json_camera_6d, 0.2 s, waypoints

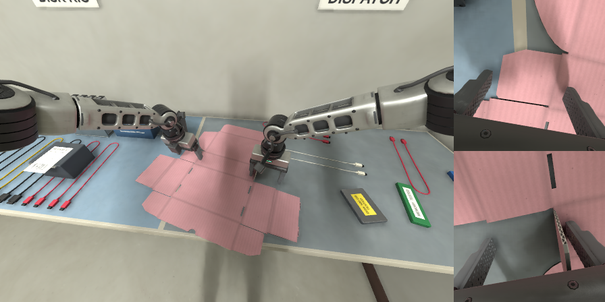R 137 90 574, 1 71 71, -93 -24 26, 89. L -150 12 644, 17 53 83, 93 20 -32, 90. Base. Head 0 45. Camera 482, 0 -71 -70
{"right": {"position": [0.137, 0.090, 0.574], "rotation": [-0.359, 0.661, -0.658, -0.933, -0.245, 0.263], "gripper": 0.089}, "left": {"position": [-0.150, 0.012, 0.644], "rotation": [0.335, -0.822, 0.461, 0.928, 0.201, -0.315], "gripper": 0.090}, "base": [0.000, 0.000, 0.000], "head": [-0.002, 0.783]}

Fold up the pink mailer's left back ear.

{"right": {"position": [0.137, 0.098, 0.582], "rotation": [-0.360, 0.658, -0.661, -0.932, -0.232, 0.277], "gripper": 0.090}, "left": {"position": [-0.144, 0.015, 0.647], "rotation": [0.338, -0.820, 0.462, 0.927, 0.204, -0.315], "gripper": 0.090}, "base": [0.000, 0.000, 0.001], "head": [-0.003, 0.783]}
